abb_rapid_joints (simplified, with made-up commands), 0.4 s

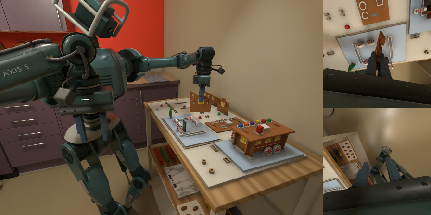R joints 103 77 -78 130 108 -106 -74, 310 -300 223, 0 0 -100, -76 -65 0, 40. L joints 91 47 -78 102 -87 102 76, 460 212 183, 0 0 -100, 35 -94 0, 6. Torso joints 423. Base. Camera 620 -542 446, -41 83 -38, 90 44 0
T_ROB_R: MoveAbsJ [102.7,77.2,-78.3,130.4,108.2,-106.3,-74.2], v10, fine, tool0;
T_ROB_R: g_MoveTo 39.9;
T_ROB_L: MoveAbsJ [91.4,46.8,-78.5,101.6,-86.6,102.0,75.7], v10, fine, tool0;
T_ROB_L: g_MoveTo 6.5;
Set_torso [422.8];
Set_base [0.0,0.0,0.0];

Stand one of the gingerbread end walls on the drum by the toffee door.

T_ROB_L: MoveAbsJ [92.4,39.3,-78.7,99.4,-86.2,102.3,97.4], v150, fine, tool0;
T_ROB_L: g_MoveTo 3.7;
Set_base [0.1,0.0,0.0];
